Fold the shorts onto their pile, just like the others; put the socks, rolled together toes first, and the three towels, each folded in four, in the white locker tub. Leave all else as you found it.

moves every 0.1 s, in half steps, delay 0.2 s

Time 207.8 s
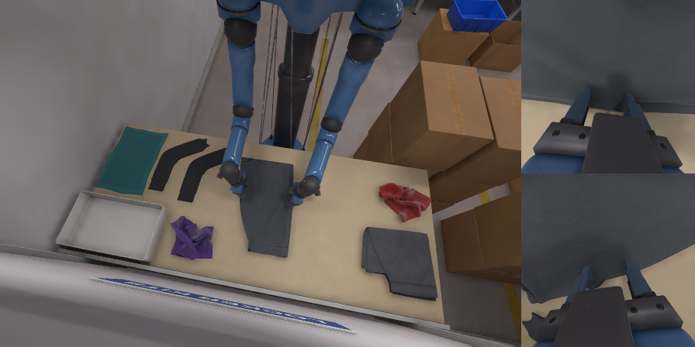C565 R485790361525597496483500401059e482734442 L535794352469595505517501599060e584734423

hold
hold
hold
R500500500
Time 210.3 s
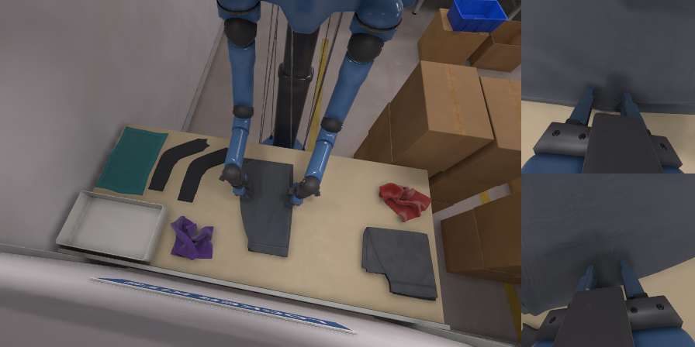C565 R486795360525597495483500401045e482734442 L535795352469595504517501599051e583734423

hold
hold
R500504500500500500490 L500508503503500500490
R500504500500500500490 L500506503503500500490
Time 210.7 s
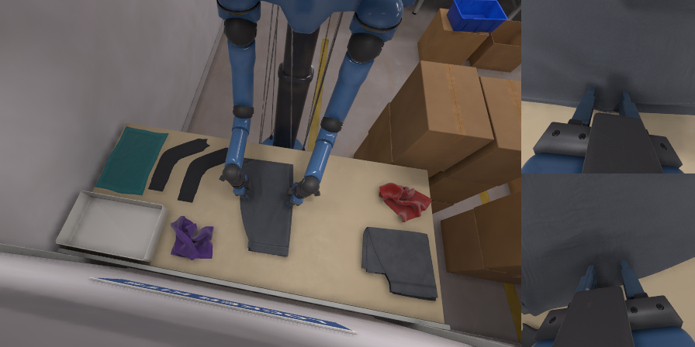C565 R486795360525597495483500401045e482734442 L535795352470595504517501599046e583734423

R502504499500500500490 L500508503503500500494
L500508503
R500506500502500499494
hold
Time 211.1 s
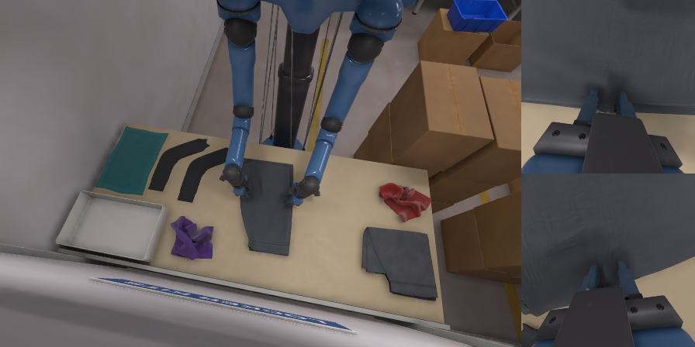C565 R486795360525597495483500401036e482734442 L535795351469595504517501599036e583734423

hold
R500504500 L501506504
hold
R500506500
